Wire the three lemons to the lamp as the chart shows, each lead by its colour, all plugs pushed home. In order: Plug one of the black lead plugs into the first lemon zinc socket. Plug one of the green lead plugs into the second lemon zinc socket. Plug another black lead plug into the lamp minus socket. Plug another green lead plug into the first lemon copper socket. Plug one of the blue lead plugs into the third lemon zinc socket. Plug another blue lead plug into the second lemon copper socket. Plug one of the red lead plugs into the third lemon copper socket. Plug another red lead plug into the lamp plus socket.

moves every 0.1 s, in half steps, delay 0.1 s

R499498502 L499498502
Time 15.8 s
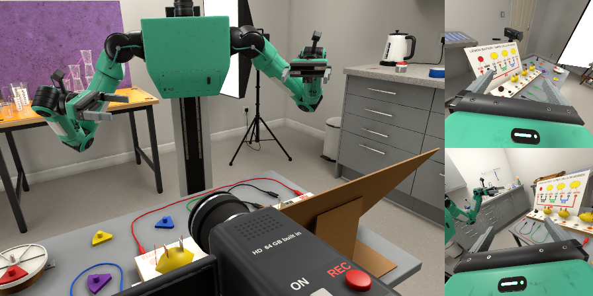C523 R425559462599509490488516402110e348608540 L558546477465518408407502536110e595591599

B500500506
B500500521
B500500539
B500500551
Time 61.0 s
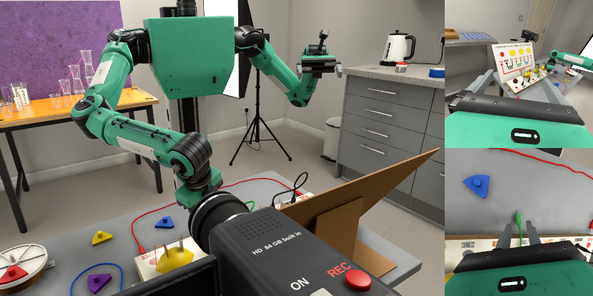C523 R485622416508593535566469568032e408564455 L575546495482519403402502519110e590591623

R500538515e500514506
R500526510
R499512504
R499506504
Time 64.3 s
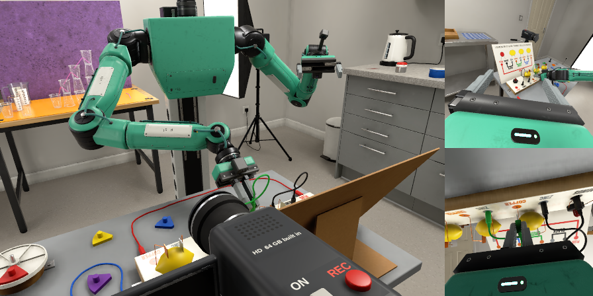C523 R515614411540558429587501550011e401574460 L575546495482519403402502519110e590591623

hold
hold
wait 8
R498500500
R500504502500500498500
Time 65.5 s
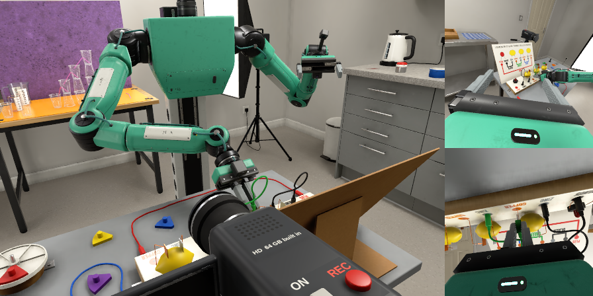C523 R515614411540558429587500550011e401574460 L575546495482519403402502519110e590591623

R500508502
R498510500
R498508500
R498508500
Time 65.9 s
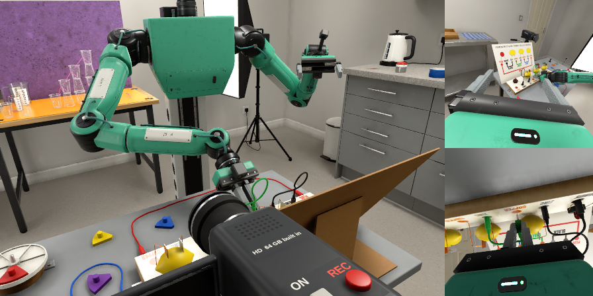C523 R515617411541557429587500549011e401575461 L575546495482519403402502519110e590591623

R499508502
R499510502
R499510502
R496512501
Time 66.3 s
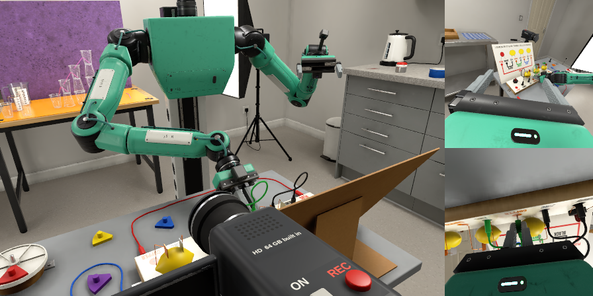C523 R515618411541557429587500550011e401576462 L575546495482518403402502519110e590591623

R496514501
R498516500
R498516500
R498520500
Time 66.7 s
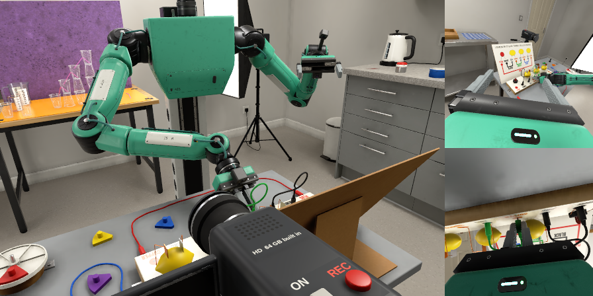C523 R515620411541556428587500550011e401577462 L575546495482518403402502519110e590591623

R496522501
R498524500e502500500
R496520501
hold
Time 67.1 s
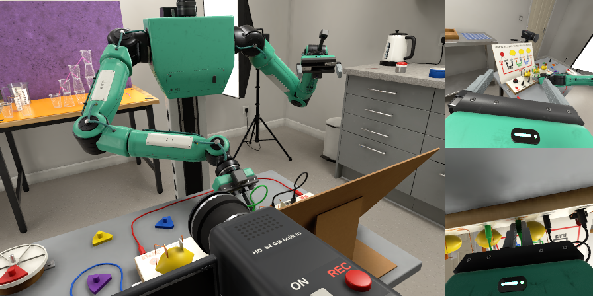C523 R515621411541556428587500550011e402577462 L575546496482518403402502519110e590591623

hold
R498510500
R498502500502500501521
R498500500
hold
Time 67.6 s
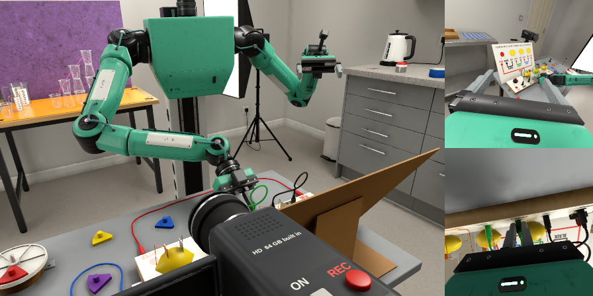C523 R515622411541557428587500550032e401577462 L575546495482519403402502519110e590591623

hold
hold
hold
hold
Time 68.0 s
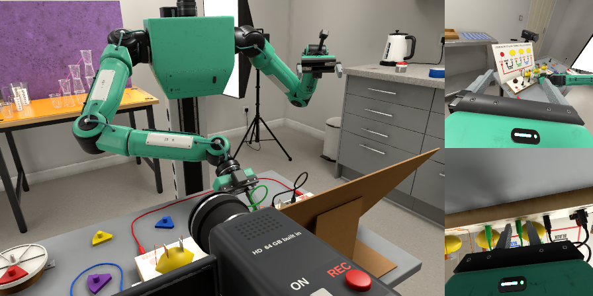C523 R515621411541557429587500550032e401577462 L575546495482519403402502519110e590591623

R494494508
R489488515
R482478527
R475468539
R467454556e462488497
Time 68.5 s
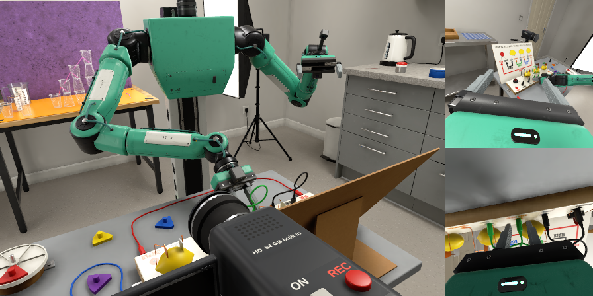C523 R513618415541557429587500550032e397577462 L575546495482518403402502519110e590591623

R459446568502498501500
R450446570505490503500
R444454564510478506500
R436468551516462513500e411434489
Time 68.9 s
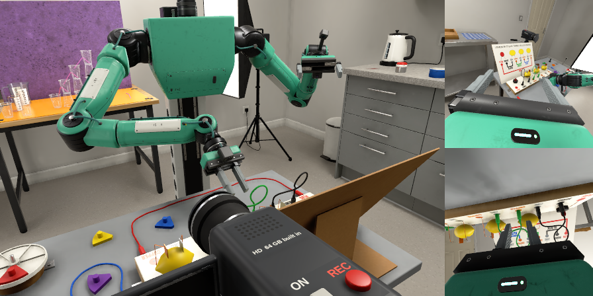C523 R504608428544559432584500554032e385572462 L575546495482518403402502519110e590591623

R430480542521450519500e402412489
R423490532525440527500
R420496526524432531500
R420500518521430534500
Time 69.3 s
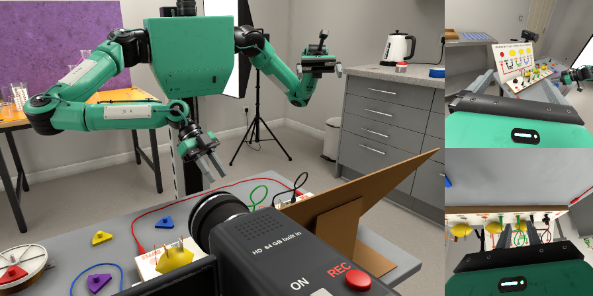C523 R489604436553575461559501581032e366553460 L575546495482518403402502519110e590591623

R421500507517430537500
R428502493512430540500
R432502482508430541500
R435504473502430541500
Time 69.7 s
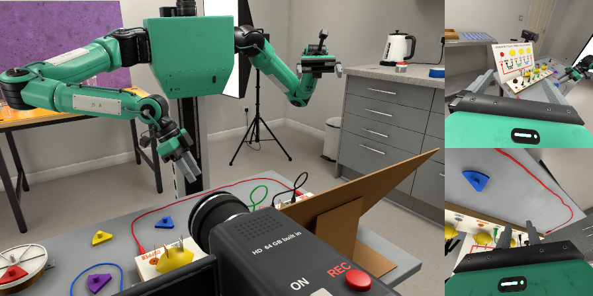C523 R474605437541591494512501599032e362539458 L575546495482518403402502519110e590591623

R437506464498430542500
R437506456492430541500
R440506451487430538500
R443506444481430538500
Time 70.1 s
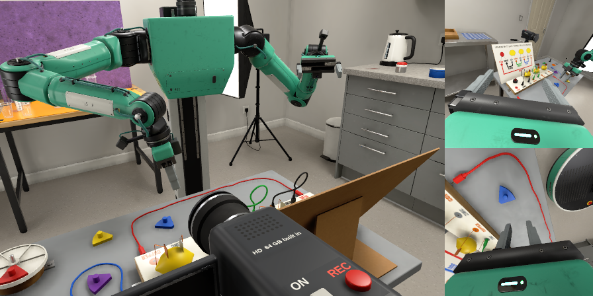C523 R461607429513599505462500592032e367534455 L575546495482519403402502519110e590591623

R447506437476430535500e531472484
R451506430471430532500 Le503500497
R454504423468432529500
R461504417465432523500
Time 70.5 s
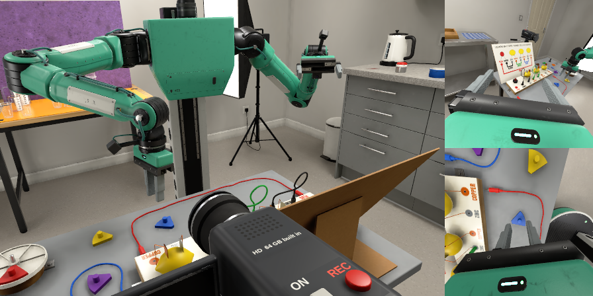C523 R450608415491599488421500562032e371529453 L575546495482519403402502519110e590591623

R465508410463430517500
R477508399460430514500
R484510388459432508500
R493512380457430502500
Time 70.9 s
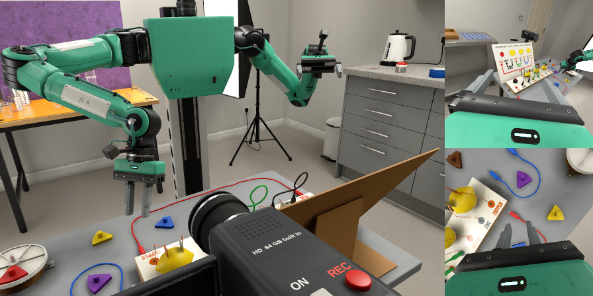C523 R445610395493591458401500516032e368529454 L575546495482519403402502519110e590591623

R496510377458432498500
R500510391462438495500e489518507
R500508409467446492500e497514503
R500502434475460492500e502514500
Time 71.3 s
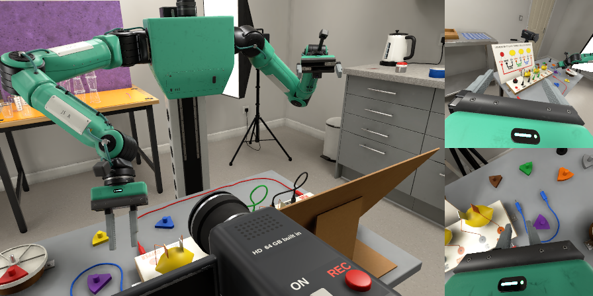C523 R444613372519576438405499470032e366532456 L575546495482519403402502519110e590591623

R500500459486476493500
R501498481493488496500
hold
hold
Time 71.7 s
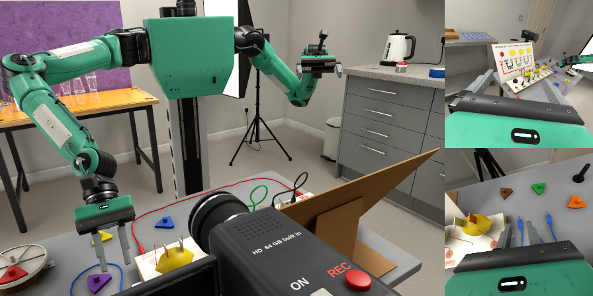C523 R445614364532570436411500455032e366533456 L575546495482519403402502519110e590591623

hold
hold
hold
R500498502
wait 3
R502508500
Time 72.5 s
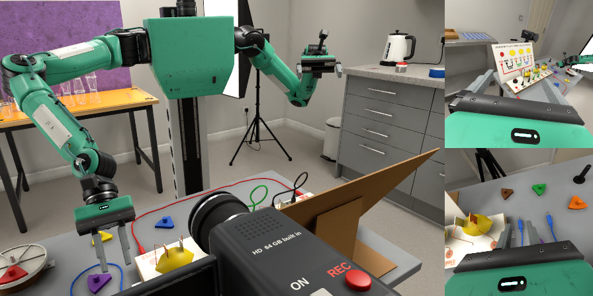C523 R445614364532570436411500455032e366534456 L575546495482519403402502519110e590591623

R503518495
R506534490500502498500
R509546485
R508552484
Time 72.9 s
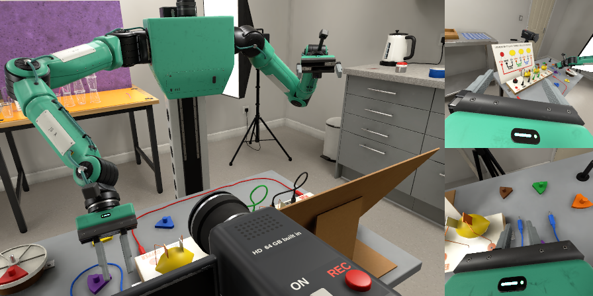C523 R446621362532570436410500456032e370538455 L575546495482519403402502519110e590591623

R508546484
R507534488
R504522493
R501510496
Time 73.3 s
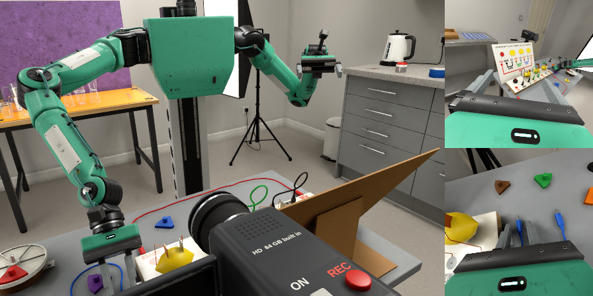C523 R448629358532569435410500456032e376543453 L575546495482519403402502519110e590591623

R500506498
hold
hold
hold
R500500502500500500468
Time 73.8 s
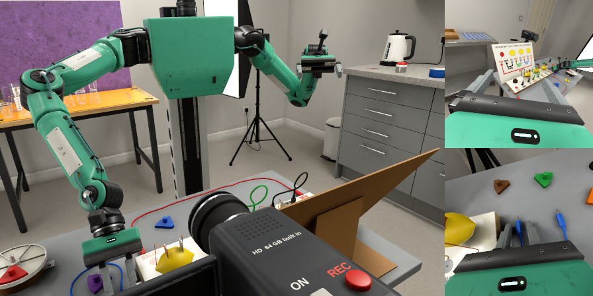C523 R448630358532569435410500456032e377544453 L575546495482519403402502519110e590591623

hold
hold
hold
hold
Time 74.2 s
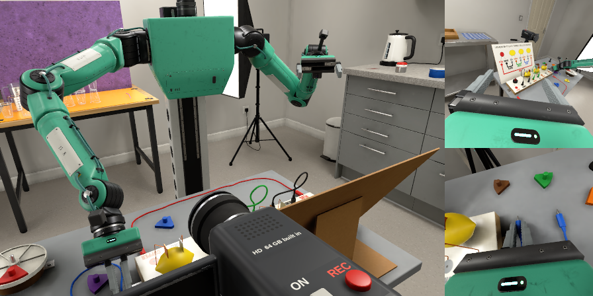C523 R448630358532569435410500456011e377544453 L575546495482519403402502519110e590591623

R499500502
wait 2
R497490503
R493476506
R486450512500502500500
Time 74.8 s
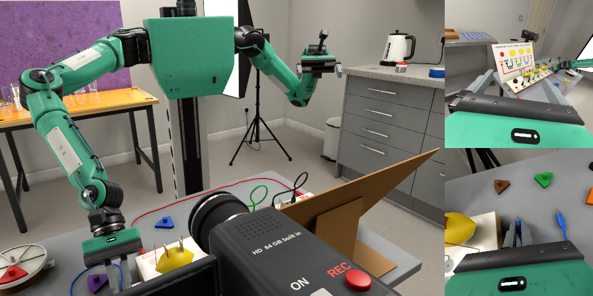C523 R447628358532569435410500456011e375542453 L575546495482519403402502519110e590591623

R480432519501504498500
R473420523505512488500
R470418522509520479500
R471426517516532467500
